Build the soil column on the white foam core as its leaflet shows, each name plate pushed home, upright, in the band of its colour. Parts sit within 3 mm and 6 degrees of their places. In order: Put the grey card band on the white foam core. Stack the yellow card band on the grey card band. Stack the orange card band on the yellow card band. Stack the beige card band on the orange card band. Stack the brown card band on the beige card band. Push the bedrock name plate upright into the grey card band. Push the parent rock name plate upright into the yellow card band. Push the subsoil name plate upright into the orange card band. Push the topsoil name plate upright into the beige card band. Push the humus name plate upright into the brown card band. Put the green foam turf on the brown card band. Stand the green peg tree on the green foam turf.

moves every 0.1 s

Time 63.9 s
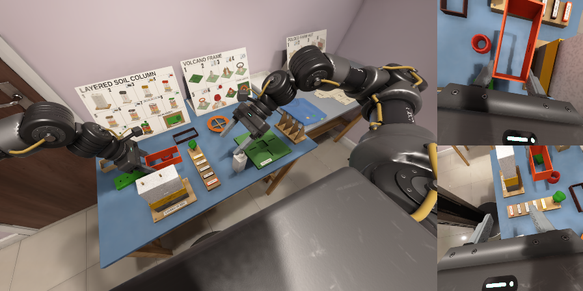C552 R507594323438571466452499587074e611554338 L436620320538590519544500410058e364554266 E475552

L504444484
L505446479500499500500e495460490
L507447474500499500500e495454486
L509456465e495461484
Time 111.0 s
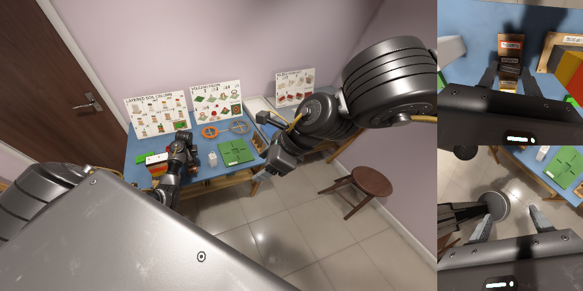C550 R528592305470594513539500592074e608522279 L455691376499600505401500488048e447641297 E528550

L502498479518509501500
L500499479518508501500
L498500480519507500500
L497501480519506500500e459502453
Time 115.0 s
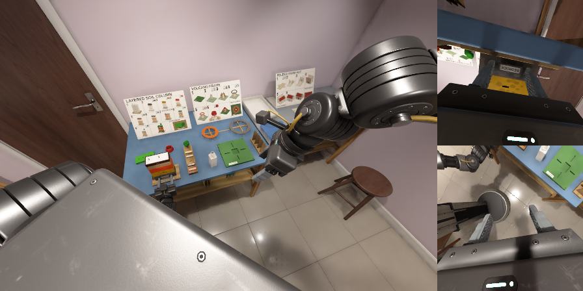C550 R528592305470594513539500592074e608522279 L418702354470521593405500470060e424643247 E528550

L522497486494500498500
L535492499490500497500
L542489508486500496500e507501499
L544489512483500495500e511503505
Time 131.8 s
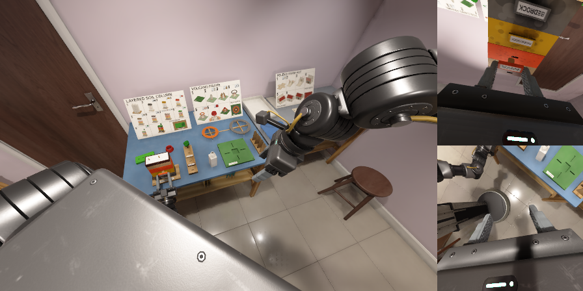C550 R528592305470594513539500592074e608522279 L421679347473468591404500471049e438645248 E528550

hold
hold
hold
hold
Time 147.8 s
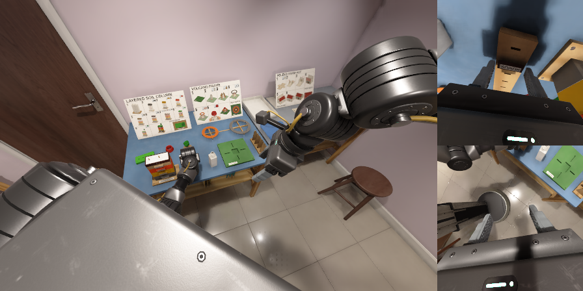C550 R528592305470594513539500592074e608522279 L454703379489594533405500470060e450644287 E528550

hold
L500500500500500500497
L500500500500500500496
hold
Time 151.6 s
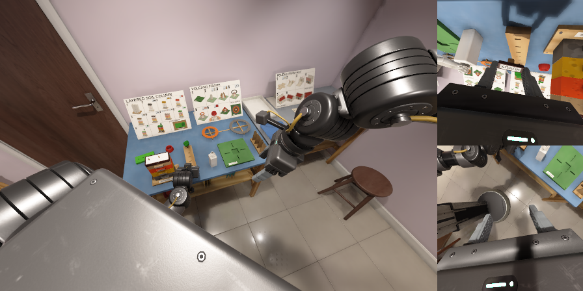C550 R528592305470594513539500592074e608522279 L460683361500565576400500500049e432645251 E528550

L501488483520505499500
L498487485521503499500
L496488487521502499500
L493488488520500500500
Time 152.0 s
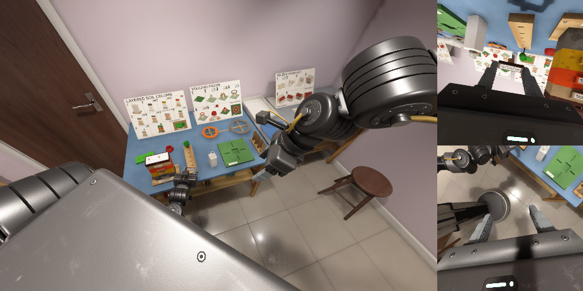C550 R528592305470594513539500592074e608522279 L459678355504541591400501504049e426641239 E528550

L489488488520499500500
L485489489520497500500
L480489491520496499500
L477489492519495500500
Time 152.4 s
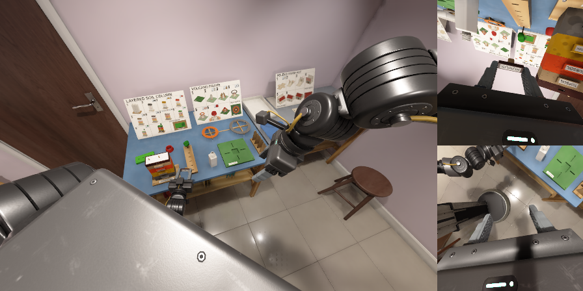C550 R528592305470594513539500592074e608522279 L452673351500514599400501500049e424639232 E528550

L473489493518493501500
L470489494518492501500
L467489495518491501500
L462489496517490502500
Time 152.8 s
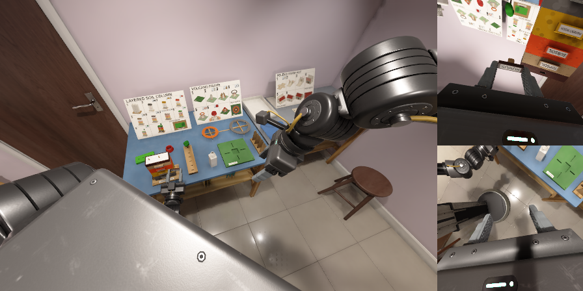C550 R528592305470594513539500592074e608522279 L439668349489489599401500489049e427639231 E528550

L459490496516489502500
L458490497516488503500
L462491497514489503500
L469493498510491502500
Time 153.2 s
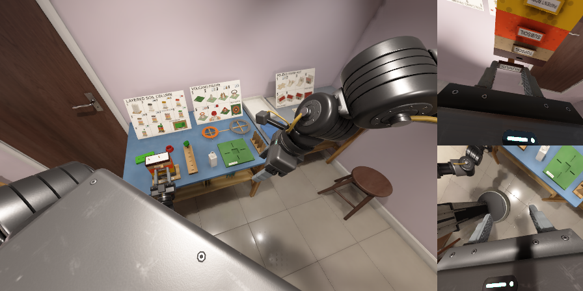C550 R528592305470594513539500592074e608522279 L425665347477470593403500475049e432641235 E528550

L481496499506495501500
L493498499502498500500
L499500499
hold
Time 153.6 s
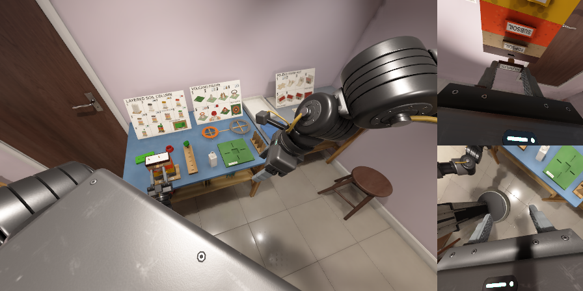C550 R528592305470594513539500592074e608522279 L420664347473465590404501471049e433642236 E528550

hold
hold
L499500504
L498500507499499500500
L497499509
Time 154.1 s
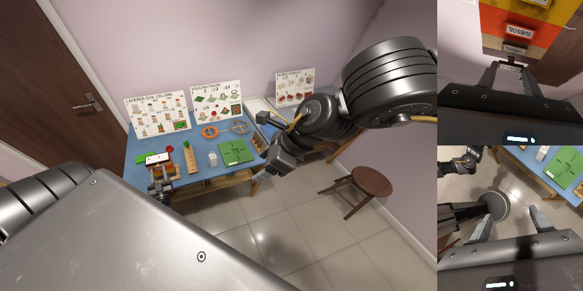C550 R528592305470594513539500592074e608522279 L420664349472466590405500470049e433642237 E528550

L497499511
L496500515
L495500517
L496500512
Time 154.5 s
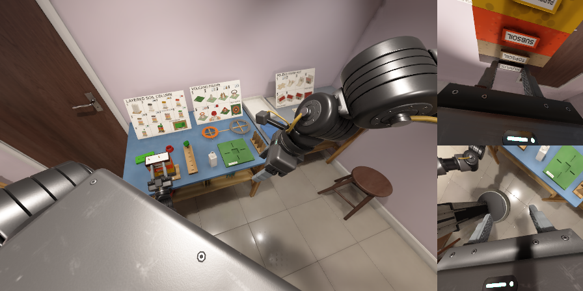C550 R528592305470594513539500592074e608522279 L418664355472466590405500470049e433643242 E528550

hold
hold
hold
hold
L502500494
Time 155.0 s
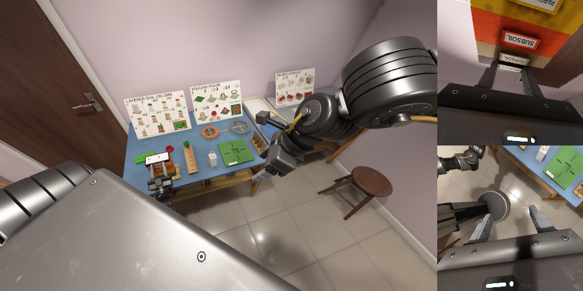C550 R528592305470594513539500592074e608522279 L418664355472466590405500470049e433644243 E528550

L504500488
L505500483
L505500484
L503500490
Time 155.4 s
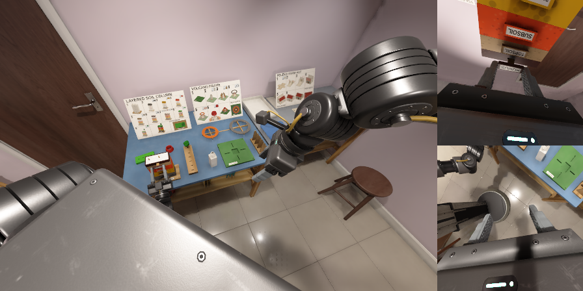C550 R528592305470594513539500592074e608522279 L419664349472467590405500470049e433642238 E528550

L501500496
L500500500
hold
hold
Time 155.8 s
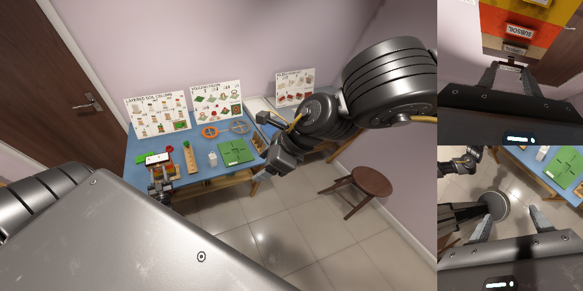C550 R528592305470594513539500592074e608522279 L420664348472466590405500470049e434642237 E528550

L499498502503500501500
L498496505505500502500
L497497509
L496499511
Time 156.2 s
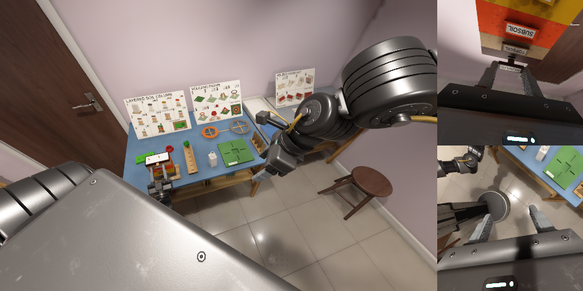C550 R528592305470594513539500592074e608522279 L419663350472462588405500470049e434643241 E528550

L495500513
L495500514
L497500509500500500500
L499500505
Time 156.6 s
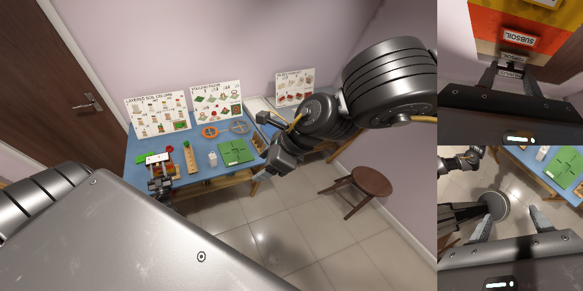C550 R528592305470594513539500592074e608522279 L417663355472462588405500470049e434644244 E528550

hold
hold
hold
L502499495
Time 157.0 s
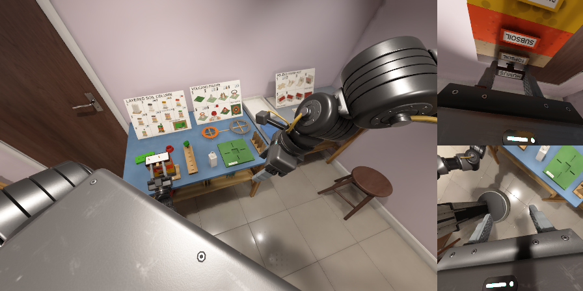C550 R528592305470594513539500592074e608522279 L417663355472462588405500470049e434644245 E528550

L503499490
L503500491
hold
hold
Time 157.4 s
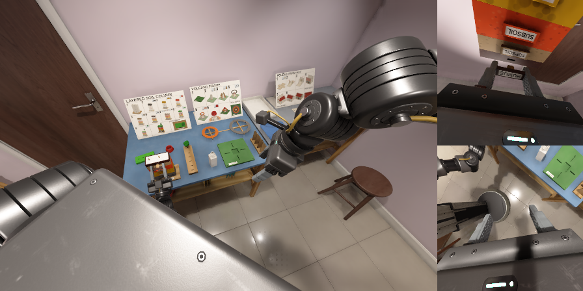C550 R528592305470594513539500592074e608522279 L418663352473462588405500470049e434643242 E528550

hold
hold
hold
L500500499498500499500
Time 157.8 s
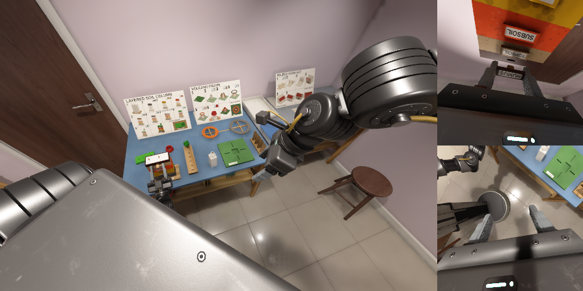C550 R528592305470594513539500592074e608522279 L418663352472462588405500470049e434643242 E528550

L500500499495500498500
L500501500494500498500
L500501500493500498500
L500501500493500498500
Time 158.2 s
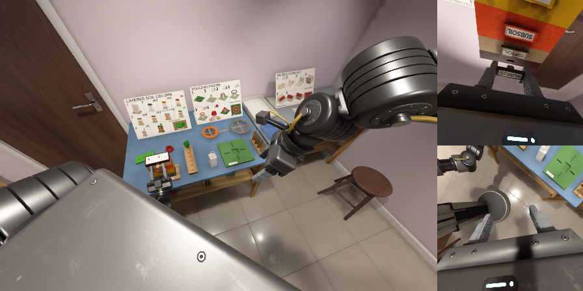C550 R528592305470594513539500592074e608522279 L418663352471470591405500470049e432642239 E528550

L500500500493500498500
L500500500494500498500
L500501500493500498500
L501501500493500498500
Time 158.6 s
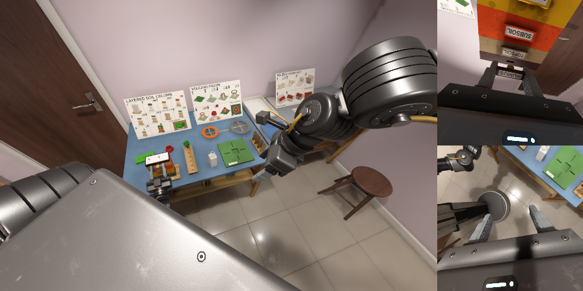C550 R528592305470594513539500592074e608522279 L418664352470481594405500470049e429641235 E528550

L501501500493500498500
L500501499494500498500e492497495
L503501500493500497500
L516504501491500497500
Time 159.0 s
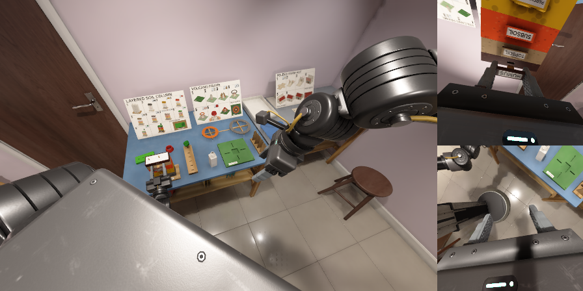C550 R528592305470594513539500592074e608522279 L420664352470491595405500470049e426640233 E528550

L533508502488500496500
L544512503486500496500
L549514504483500495500
L547514506482500494500
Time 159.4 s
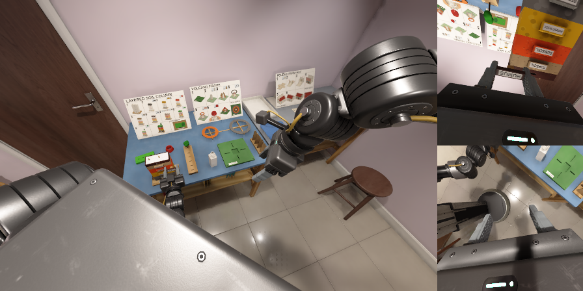C550 R528592305470594513539500592074e608522279 L437669354470514594405500470049e435641232 E528550

L541514506481500494500
L535515507481500494500e526505514
L530515507481500494500e517506521
L525514508481500494500e515507524
